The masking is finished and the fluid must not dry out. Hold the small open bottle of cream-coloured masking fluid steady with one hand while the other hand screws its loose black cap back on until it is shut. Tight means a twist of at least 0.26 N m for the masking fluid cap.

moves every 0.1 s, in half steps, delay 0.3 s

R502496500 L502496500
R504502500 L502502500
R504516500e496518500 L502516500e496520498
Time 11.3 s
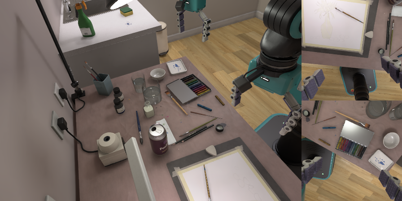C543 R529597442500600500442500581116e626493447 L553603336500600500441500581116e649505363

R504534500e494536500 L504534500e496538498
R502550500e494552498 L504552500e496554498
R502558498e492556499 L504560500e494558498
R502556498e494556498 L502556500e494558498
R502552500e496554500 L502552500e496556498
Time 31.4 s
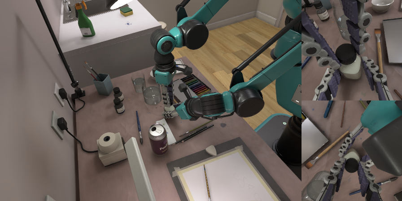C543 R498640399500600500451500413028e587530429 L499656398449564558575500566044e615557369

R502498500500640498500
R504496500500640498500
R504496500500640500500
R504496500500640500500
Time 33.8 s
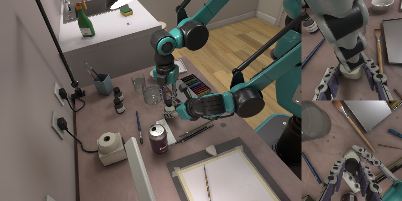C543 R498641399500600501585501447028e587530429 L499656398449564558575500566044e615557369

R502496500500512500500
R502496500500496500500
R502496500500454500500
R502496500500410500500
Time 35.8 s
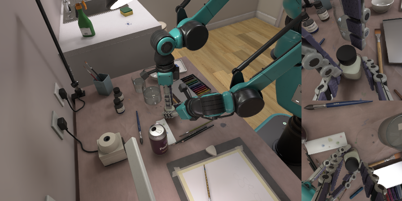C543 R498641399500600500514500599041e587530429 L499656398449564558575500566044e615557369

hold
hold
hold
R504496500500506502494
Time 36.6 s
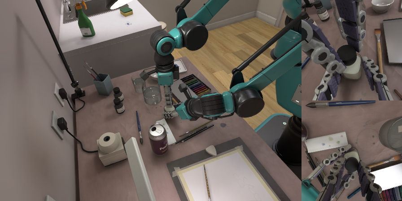C543 R498641399500600500512500599028e587530429 L499656398449564558575500566044e615557369

R502496500500634500500
R502496500500638500500
R504496500500640500500
R504496500500638500500
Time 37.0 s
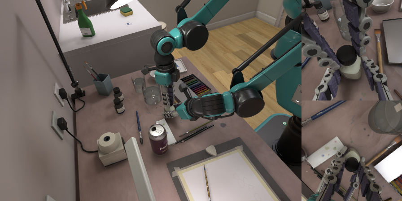C543 R498641399500600500557500582028e587530429 L499656398449564558575500566044e615557369

R504496500502632500500
R504496500502622500500
R502496502500606500500
R502496502500592500500
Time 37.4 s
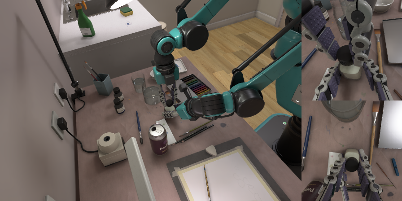C543 R498641399500600500599500516028e587530429 L499656398449564558575500566044e615557369

R504496500500572500500
R504496498500556500500
R504496498500538500500
hold
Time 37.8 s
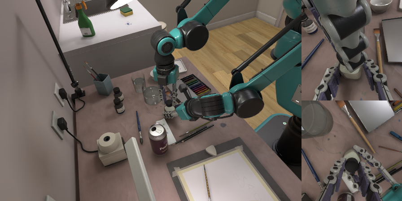C543 R498641399499600500590501456028e587530429 L499656398450564558576500565044e615558369

R504496500
hold
hold
R504496500500502498518
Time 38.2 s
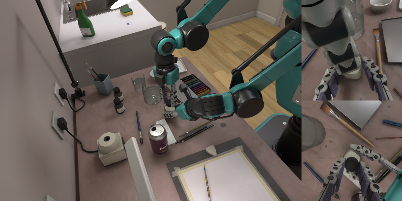C543 R498641399499600500577501436028e587530429 L499656398450564559576500565044e615557369

hold
hold
R502496500500502500500
R502494500
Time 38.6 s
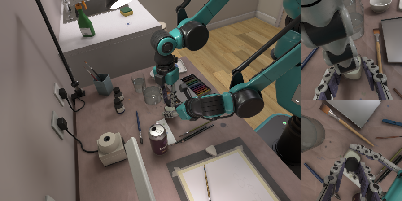C543 R498641399499600500576500435028e587530429 L499656398450564559576500564044e615557369

R502478500
R504458502
R508428505 L500496500
R515410517 L496496500
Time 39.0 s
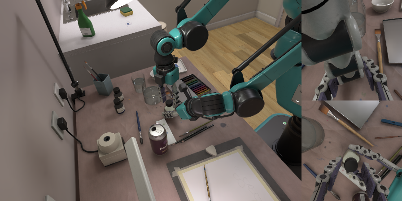C543 R498641399500600500575500434046e587531429 L499656398449564557575500566044e615557369

R531414540 L478496505
R548434567500500500540 L457498511
R562460588500500500540 L433500518
R568480596500500500540 L417500521
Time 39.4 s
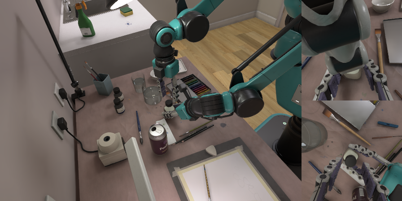C543 R499632400500600500575500434046e591527431 L498656398449564558575500566044e615558369

R562492586500500500540 L415500521
R548496567500500500540 L421500519
R531496540502500500532 L441502516
L461504511
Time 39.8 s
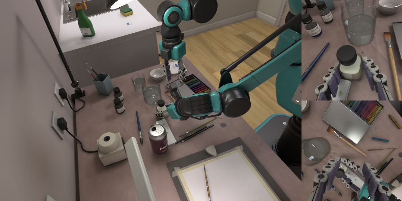C543 R507624413500600500575500434060e602519438 L489657401450565558575500566044e611566370

R508496505 L480504505
L492502501500500500517
L498498500500500500500
hold
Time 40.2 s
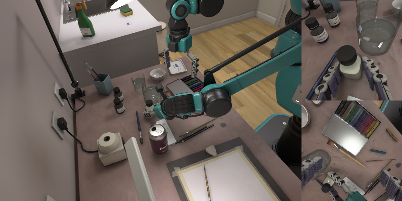C543 R513624421500600500575500434116e607516441 L477658403450565558575500566044e607578372

L502498500
L504496498
L510486493
L517474483
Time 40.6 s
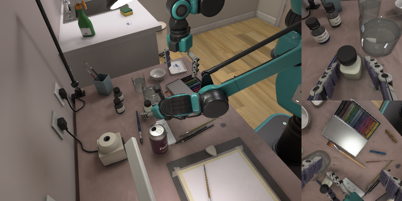C543 R514624422500600500575500434116e607516441 L476658404450565558575500566056e607581372

L532450466
L547428453500500500540
L563414448500500500540
L573412453500500500540
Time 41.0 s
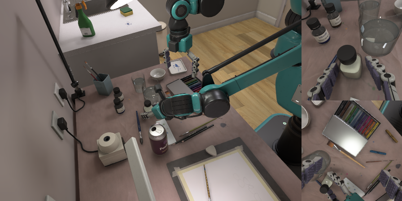C543 R513624422500600500575500434116e607516441 L477657403450564558575500566062e607578371

L568428466500500500540
L555448478500500500540
L533470490500500500518
hold
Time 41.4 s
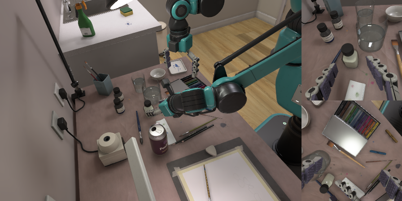C543 R513624421500600500575500434116e607516441 L484647396449564557575500566066e613561368

hold
hold
hold
hold
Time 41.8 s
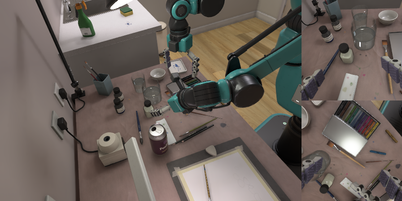C543 R514624422500600500575500434116e607516441 L492639392449564557575500566116e618552367

hold
hold
hold
hold
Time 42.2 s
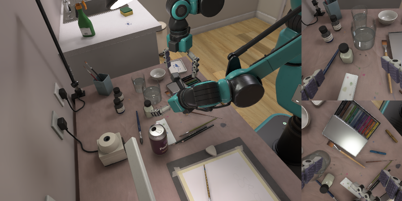C543 R513624421500600500575500434116e607516441 L492639392449564557575500566116e618552367

hold
hold
hold
hold
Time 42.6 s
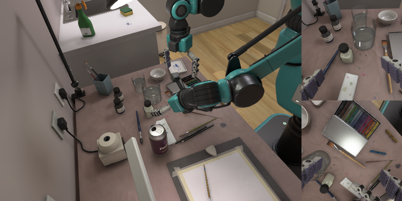C543 R513624421500600500575500434116e607516441 L492639392449564557575500566116e618552367

hold
hold
hold
hold
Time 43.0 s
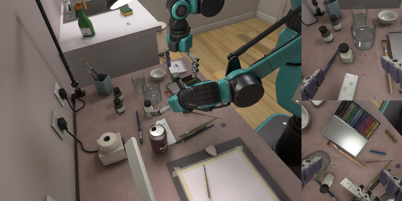C543 R513624421500600500575500434116e607516441 L492639392449564557575500566116e618552367

hold
hold
hold
hold
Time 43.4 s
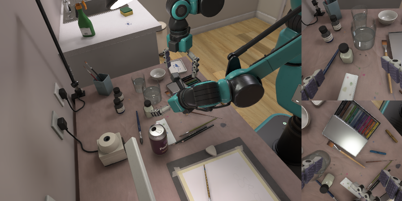C543 R513624421500600500575500434116e607516441 L492639392449564557575500566116e618552367

done
